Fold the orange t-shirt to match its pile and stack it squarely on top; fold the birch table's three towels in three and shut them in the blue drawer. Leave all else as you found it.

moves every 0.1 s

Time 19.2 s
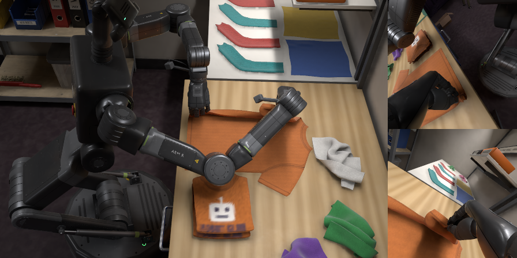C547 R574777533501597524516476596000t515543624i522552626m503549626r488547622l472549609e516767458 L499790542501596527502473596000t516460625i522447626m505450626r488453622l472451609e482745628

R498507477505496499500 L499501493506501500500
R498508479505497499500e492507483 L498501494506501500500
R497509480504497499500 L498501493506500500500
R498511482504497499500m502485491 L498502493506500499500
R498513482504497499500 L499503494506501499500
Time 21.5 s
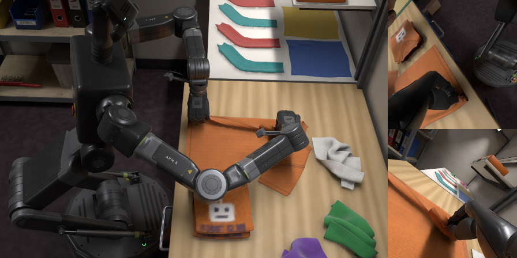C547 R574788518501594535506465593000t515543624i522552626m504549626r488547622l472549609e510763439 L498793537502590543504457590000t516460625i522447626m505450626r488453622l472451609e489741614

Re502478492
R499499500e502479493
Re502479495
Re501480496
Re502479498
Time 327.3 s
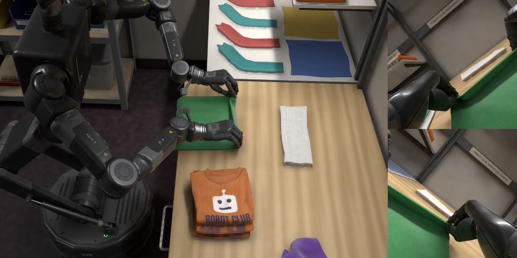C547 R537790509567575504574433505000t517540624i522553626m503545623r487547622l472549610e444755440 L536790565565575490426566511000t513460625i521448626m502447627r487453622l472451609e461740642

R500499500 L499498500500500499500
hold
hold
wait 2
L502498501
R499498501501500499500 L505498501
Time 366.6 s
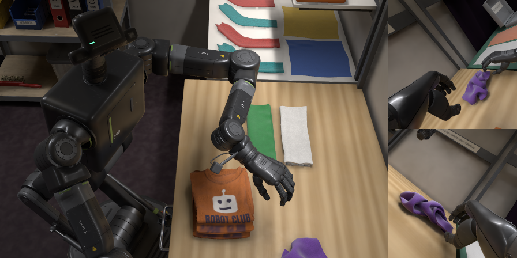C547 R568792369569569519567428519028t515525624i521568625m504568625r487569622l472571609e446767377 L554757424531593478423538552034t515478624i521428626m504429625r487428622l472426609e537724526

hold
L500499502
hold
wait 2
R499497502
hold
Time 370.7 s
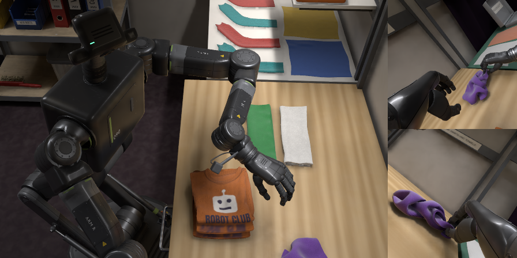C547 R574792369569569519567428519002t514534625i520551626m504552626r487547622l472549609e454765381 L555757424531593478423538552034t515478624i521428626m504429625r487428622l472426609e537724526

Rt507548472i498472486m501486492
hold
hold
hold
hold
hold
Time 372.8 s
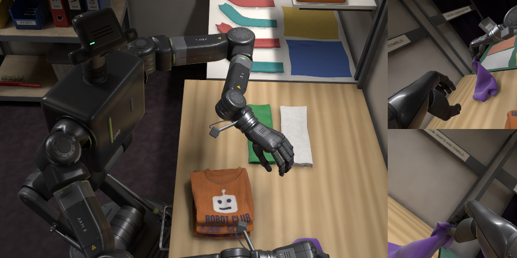C547 R576751377573568507568427507001t514536625i521551626m502551626r487547622l472549609e449757371 L557749446537586464439552560034t515478624i521428626m504429625r487428622l472426609e536723554

R501452511501510499500 L507490545496507497500
R500452509500511499500 L506492542496506497500
R499452507500511499500 L504492539496506496500
R499452507500510499500 L501494534497506496500
R499452507500509498500 L498495531497505497500
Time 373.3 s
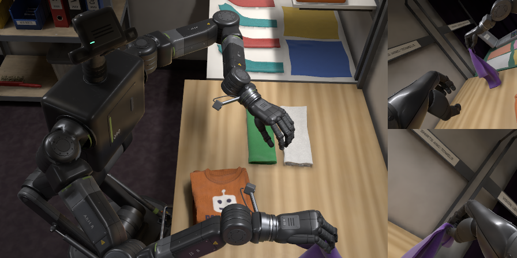C547 R576727381574567495567426494001t514536625i521551626m502552626r487547622l472549609e457755376 L559745465538581455449559563034t515478624i521428626m504429625r487428622l472426609e525723580

R499452507499509498500 L496496529496505498500
R498453507499509499500 L494497528496505498500
R498452507500509499500 L492497528496505497500
R497452506500509499500 L489496527496505497500
R497451505500509499500 L487497526496505497500
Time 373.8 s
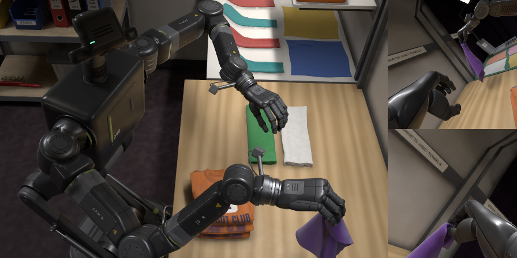C547 R576704384574566483564424485001t513536625i521551626m502552626r487547622l472549609e467746381 L555743479537575446457566562034t515478624i521428626m504429625r487428622l472426609e512723596

R497454505499508499500e518469507 L487498524496505497500
R497457504499508499500 L486499521496505498500
R496464503500507499500 L487499517497504498500
R497472502500506499500 L489499512498503499500
R498481501 L493499507
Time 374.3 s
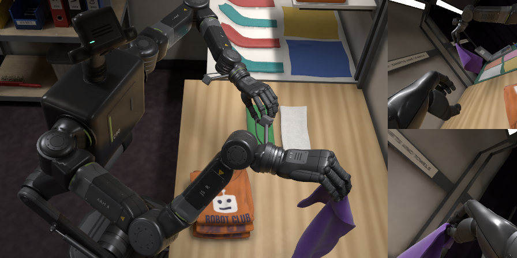C547 R575686386572565474561424478001t513536625i521551626m502552626r487547622l472549609e475733385 L550743488536571439464570561034t515478624i521428626m504429625r487428622l472426609e499722605

L496499503499501500500
R498497499500501500500
hold
R498498500
hold
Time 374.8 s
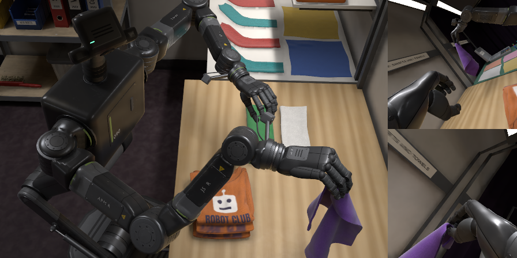C547 R575685386571565473560424477001t513536625i521551626m502552626r487547622l472549609e476731385 L549743488535571439464571561034t515478624i521428626m504429625r487428622l472426609e498721606

hold
R498499499 L498499499
R497499498 L498499498
hold
R498499498
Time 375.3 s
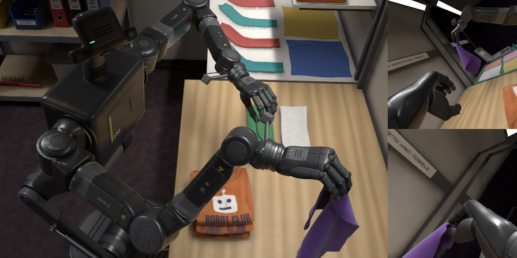C547 R574685385571565473560424477001t513536625i521551626m502552626r487547622l472549609e475731385 L549743488535571439464571561034t515478624i521428626m504429625r487428622l472426609e498722606

hold
hold
hold
hold
hold
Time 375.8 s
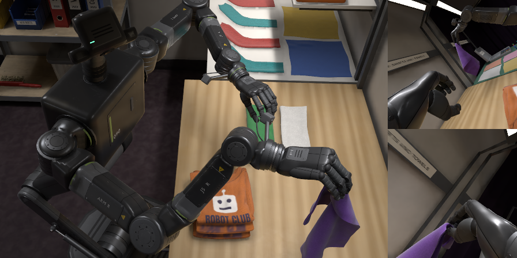C547 R574685385571565473560424477001t513536625i521551626m502552626r487547622l472549609e475731385 L549743488535571439464571561034t515478624i521428626m504429625r487428622l472426609e498722606

hold
hold
hold
hold
hold
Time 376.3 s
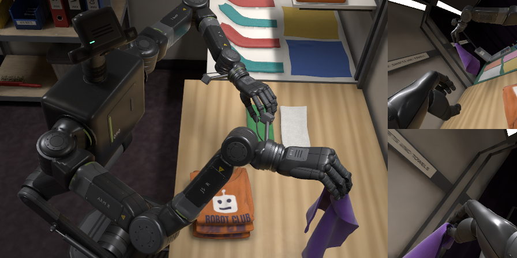C547 R574685385571565473560424477001t513536625i521551626m502552626r487547622l472549609e475731385 L549743488535571439464571561034t515478624i521428626m504429625r487428622l472426609e498722606

hold
hold
hold
hold
hold
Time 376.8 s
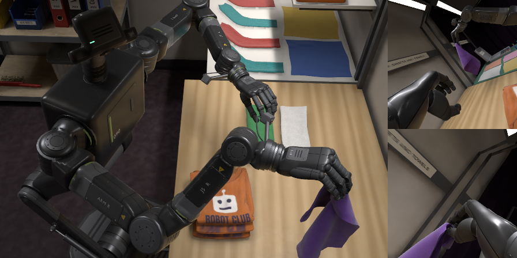C547 R574685385571565473560424477001t513536625i521551626m502552626r487547622l472549609e475731385 L549743488535571439464571561034t515478624i521428626m504429625r487428622l472426609e498722606

hold
hold
hold
hold
hold
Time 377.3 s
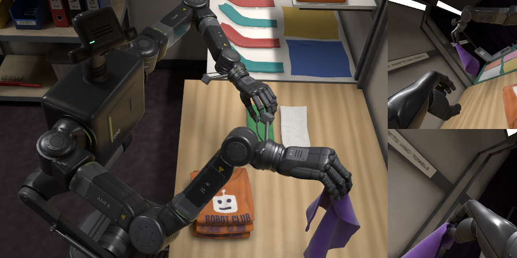C547 R574685385571565473560424477001t513536625i521551626m502552626r487547622l472549609e475731385 L549743488535571439464571561034t515478624i521428626m504429625r487428622l472426609e498722606

hold
hold
hold
hold
hold
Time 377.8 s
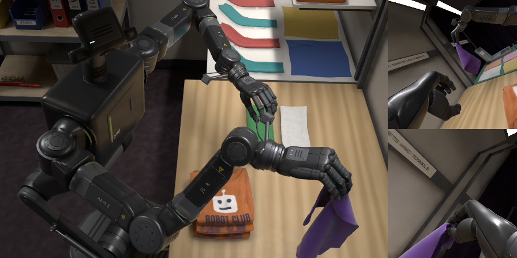C547 R574685385571565473560424477001t513536625i521551626m502552626r487547622l472549609e475731385 L549743488535571439464571561034t515478624i521428626m504429625r487428622l472426609e498722606

hold
hold
hold
hold
hold
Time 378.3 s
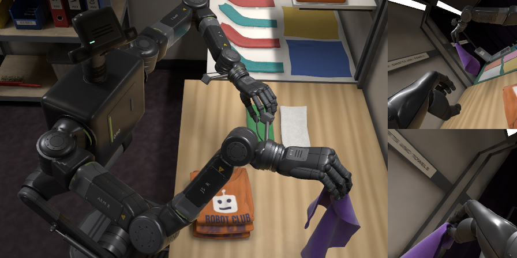C547 R574685385571565473560424477001t513536625i521551626m502552626r487547622l472549609e475731385 L549743488535571439464571561034t515478624i521428626m504429625r487428622l472426609e498722606

hold
hold
hold
hold
hold
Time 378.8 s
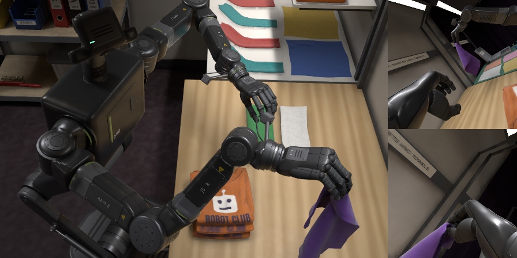C547 R574685385571565473560424477001t513536625i521551626m502552626r487547622l472549609e475731385 L549743488535571439464571561034t515478624i521428626m504429625r487428622l472426609e498722606

hold
hold
hold
hold
hold
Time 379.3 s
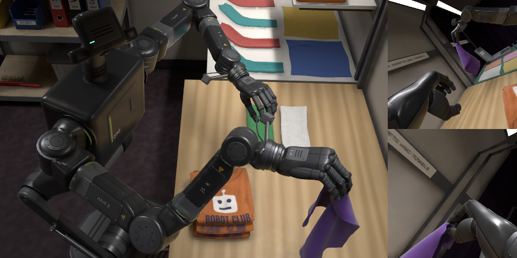C547 R574685385571565473560424477001t513536625i521551626m502552626r487547622l472549609e475731385 L549743488535571439464571561034t515478624i521428626m504429625r487428622l472426609e498722606

hold
hold
hold
hold
hold
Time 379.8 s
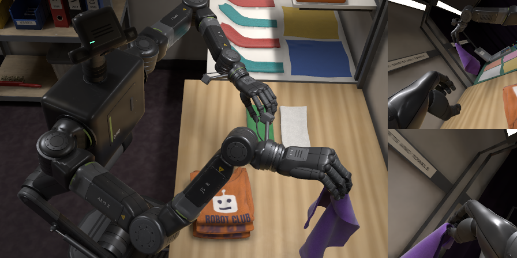C547 R574685385571565473560424477001t513536625i521551626m502552626r487547622l472549609e475731385 L549743488535571439464571561034t515478624i521428626m504429625r487428622l472426609e498722606

hold
hold
hold
hold
hold
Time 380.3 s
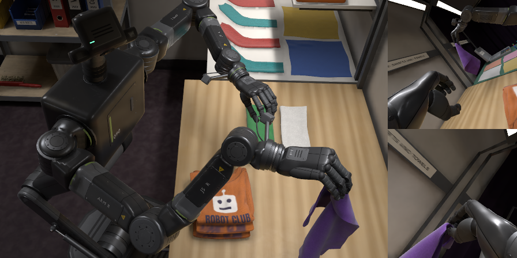C547 R574685385571565473560424477001t513536625i521551626m502552626r487547622l472549609e475731385 L549743488535571439464571561034t515478624i521428626m504429625r487428622l472426609e498722606

hold
hold
hold
hold
hold
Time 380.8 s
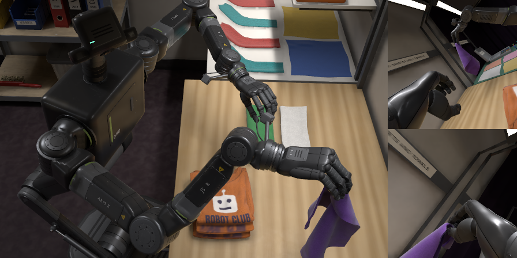C547 R574685385571565473560424477001t513536625i521551626m502552626r487547622l472549609e475731385 L549743488535571439464571561034t515478624i521428626m504429625r487428622l472426609e498722606

hold
hold
hold
hold
hold
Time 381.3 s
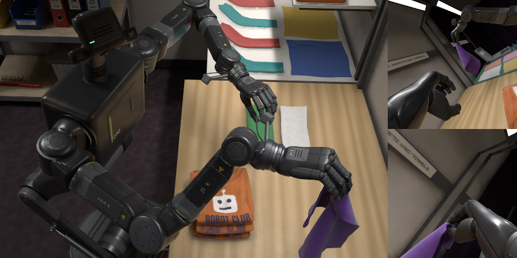C547 R574685385571565473560424477001t513536625i521551626m502552626r487547622l472549609e475731385 L549743488535571439464571561034t515478624i521428626m504429625r487428622l472426609e498722606

hold
hold
hold
hold
hold
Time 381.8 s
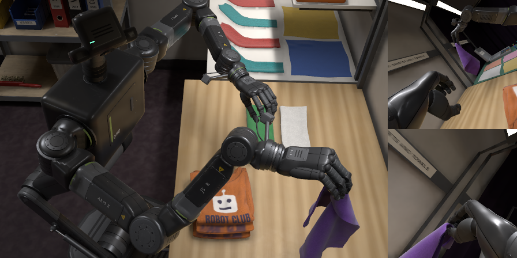C547 R574685385571565473560424477001t513536625i521551626m502552626r487547622l472549609e475731385 L549743488535571439464571561034t515478624i521428626m504429625r487428622l472426609e498722606

hold
hold
hold
hold
hold
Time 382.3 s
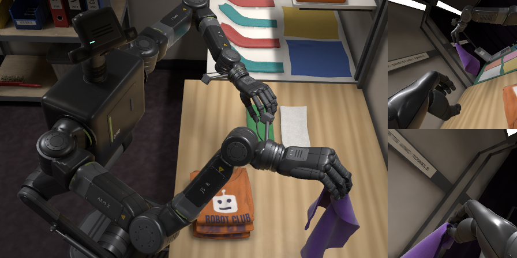C547 R574685385571565473560424477001t513536625i521551626m502552626r487547622l472549609e475731385 L549743488535571439464571561034t515478624i521428626m504429625r487428622l472426609e498722606

hold
hold
hold
hold
hold
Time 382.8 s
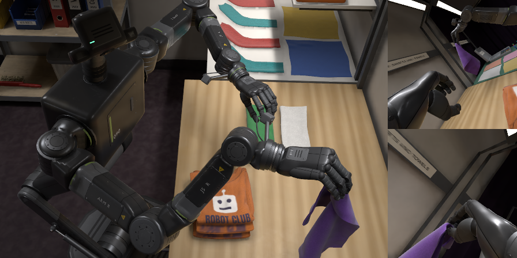C547 R574685385571565473560424477001t513536625i521551626m502552626r487547622l472549609e475731385 L549743488535571439464571561034t515478624i521428626m504429625r487428622l472426609e498722606

hold
hold
hold
hold
hold
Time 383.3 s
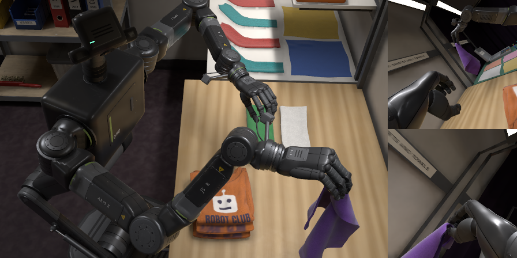C547 R574685385571565473560424477001t513536625i521551626m502552626r487547622l472549609e475731385 L549743488535571439464571561034t515478624i521428626m504429625r487428622l472426609e498722606

hold
hold
hold
hold
hold
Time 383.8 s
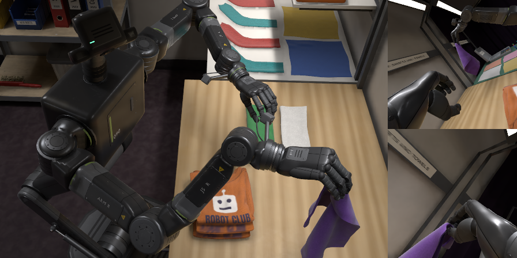C547 R574685385571565473560424477001t513536625i521551626m502552626r487547622l472549609e475731385 L549743488535571439464571561034t515478624i521428626m504429625r487428622l472426609e498722606

hold
hold
hold
hold
hold
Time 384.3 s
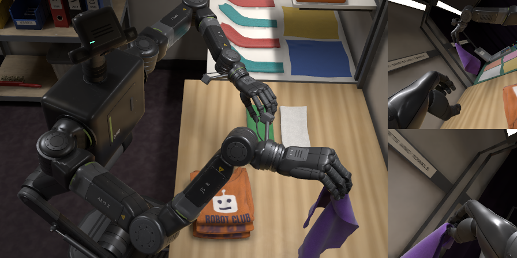C547 R574685385571565473560424477001t513536625i521551626m502552626r487547622l472549609e475731385 L549743488535571439464571561034t515478624i521428626m504429625r487428622l472426609e498722606

hold
hold
hold
hold
hold
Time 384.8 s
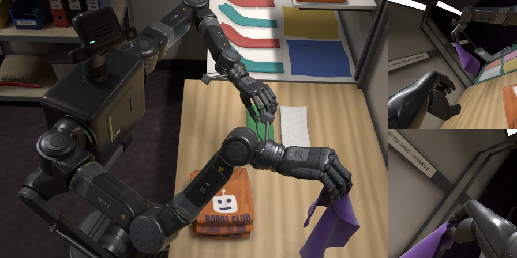C547 R574685385571565473560424477001t513536625i521551626m502552626r487547622l472549609e475731385 L549743488535571439464571561034t515478624i521428626m504429625r487428622l472426609e498722606

hold
hold
hold
hold
hold
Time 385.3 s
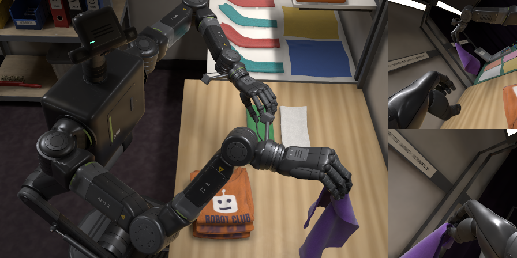C547 R574685385571565473560424477001t513536625i521551626m502552626r487547622l472549609e475731385 L549743488535571439464571561034t515478624i521428626m504429625r487428622l472426609e498722606

hold
hold
hold
hold
hold
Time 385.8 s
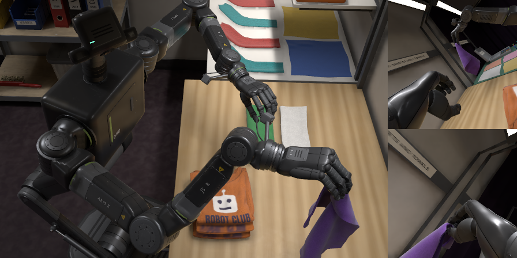C547 R574685385571565473560424477001t513536625i521551626m502552626r487547622l472549609e475731385 L549743488535571439464571561034t515478624i521428626m504429625r487428622l472426609e498722606

hold
hold
hold
hold
hold
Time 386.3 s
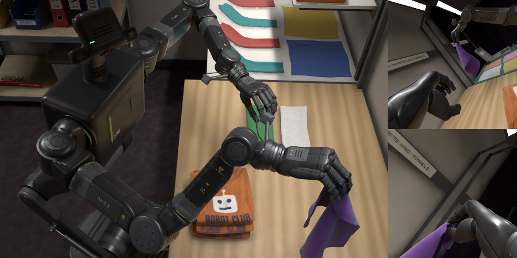C547 R574685385571565473560424477001t513536625i521551626m502552626r487547622l472549609e475731385 L549743488535571439464571561034t515478624i521428626m504429625r487428622l472426609e498722606

hold
hold
hold
hold
hold
hold
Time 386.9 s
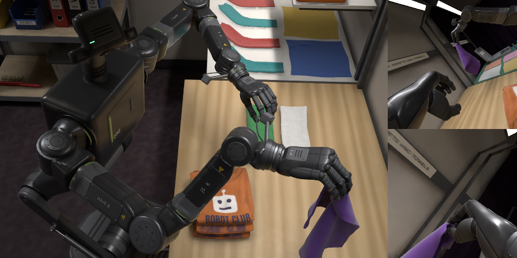C547 R574685385571565473560424477001t513536625i521551626m502552626r487547622l472549609e475731385 L549743488535571439464571561034t515478624i521428626m504429625r487428622l472426609e498722606

hold
hold
hold
hold
B496503504
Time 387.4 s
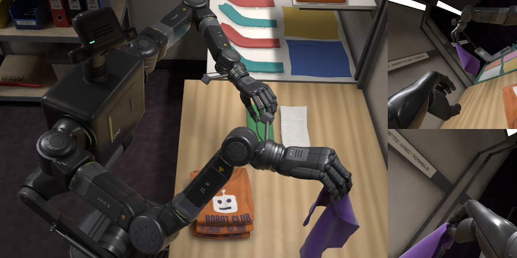C547 R574685385571565473560424477001t513536625i521551626m502552626r487547622l472549609e475731385 L549743488535571439464571561034t515478624i521428626m504429625r487428622l472426609e498722606

B489509511
B479517520
B470524529
B461530537
B455533543
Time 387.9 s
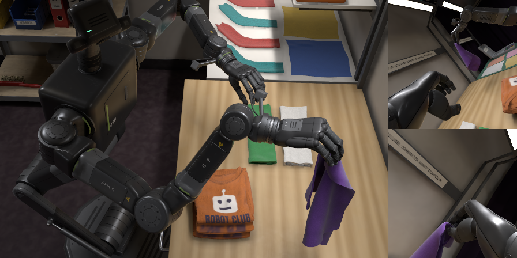C547 R575685412574565479562424482001t513536625i521551626m502552626r487547622l472549609e476731404 L541743513541571442459571558034t515478624i521428626m504429625r487428622l472426609e479721627

B451536547
B448539550
B448539550
L499499499 B450537548
B453535545
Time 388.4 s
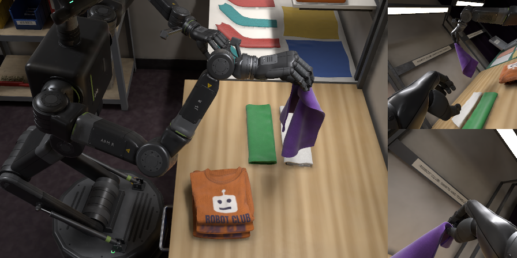C547 R568685471576565493564424494001t513536625i521551626m502552626r487547622l472549609e473731443 L516743563550571450449571549034t515478624i521428626m504429625r487428622l472426609e436722663

R499500496 B459531540
B467525532
B475519524
B484512515
B493505507
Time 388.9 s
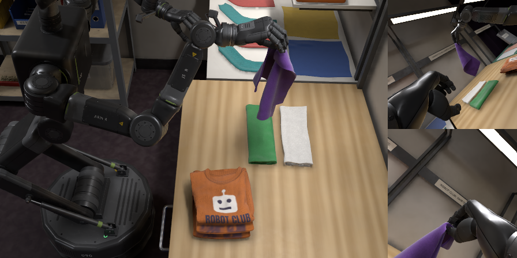C547 R558684504577564501564423501001t514536625i521551626m502552626r487547622l472549609e467731467 L497743590556570456444571543034t515478624i521428626m504429625r487428622l472426609e407722681

hold
hold
hold
R498498502500499500500
R496497502
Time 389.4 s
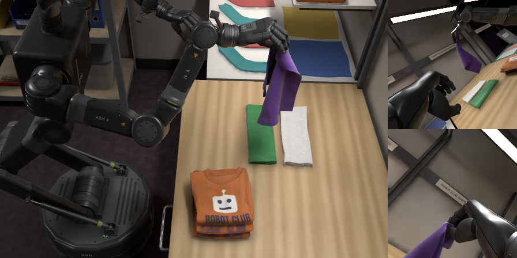C547 R559685504576565502565424501001t514536625i521551626m502552626r487547622l472549609e467731467 L497743590556571456444571543034t515478624i521428626m504429625r487428622l472426609e406722681

hold
hold
hold
hold
hold
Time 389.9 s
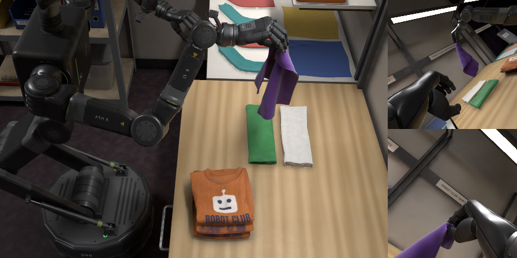C547 R559685504576565502565424502001t514536625i521551626m502552626r487547622l472549609e467731467 L497743590556571456444571543034t515478624i521428626m504429625r487428622l472426609e406722681

hold
hold
hold
hold
hold
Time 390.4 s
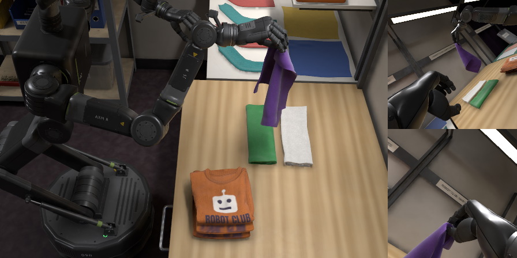C547 R559685505576565502565424502001t514536625i521551626m502552626r487547622l472549609e467731467 L497743590556571456444571543034t515478624i521428626m504429625r487428622l472426609e406722681

R497500501499501500500 L500501498499498500500t500501500i500499500m500499500r500498500l500499500
R495501504498502500500 L500502496497497500500t500502500i500498500m500498500l500498500
R494502507497503500500 L501503494494495500500
R492503509496504501500 L502504493493493501500
R490504512495505501500 L502505492491491501500
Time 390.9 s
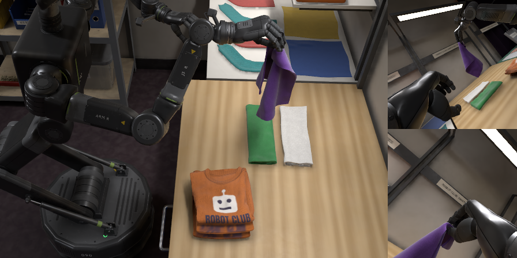C547 R557686507576565497565424502001t514536625i521551626m502552626r487547622l472549609e467731469 L498745589558568456441573535038t515480624i521427626m504427625r487426622l472424609e408723680

R490504513494506501500 L502506490490491500500
R490504513494506501500e502494504 L501505490490490500500
R490505513494506501500e501490500 L501505489490490500500
R490505512494506501500e501491502 L501504489490490501500
R490505512494505501500 L500504489490491501500
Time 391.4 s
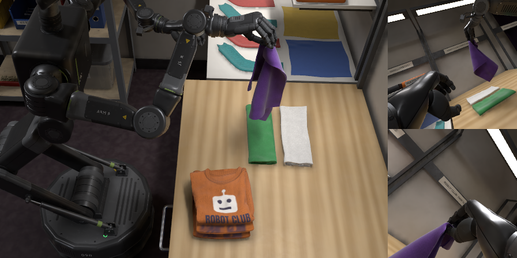C547 R553689513574565483567425503001t514536625i521551626m502552626r487547622l472549609e468729471 L499747585565561455437576513038t515480624i521426626m504427625r487426622l472424609e416730678

R490504513494505501500 L500504489491490501500
R490504513494506501500 L500503489491490500500
R490505513494506501500 L499501488490490500500
R491505512495505501500 L498500488490490501500
R491504511495505501500 L497500487491490501500
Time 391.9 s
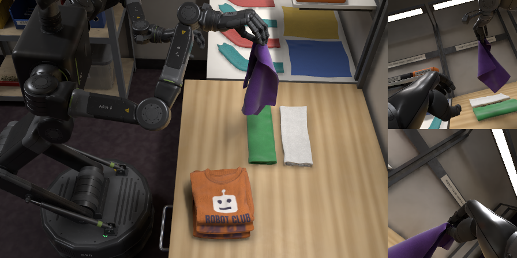C547 R548692520570564469568427504001t514536625i521551626m502552626r487547622l472549609e469727477 L500749579572554456436575486038t515480624i521426626m504427625r487426622l472424609e426740672

R491505511495505501500 L497499487491490501500
R491505511494506501500 L497499487490491500500e523522479
R491504512494505501500 L497499486490491500500e523522476
R491504512495505501500 L497498486490490500500
R491504511495505501500 L497498486490490501500
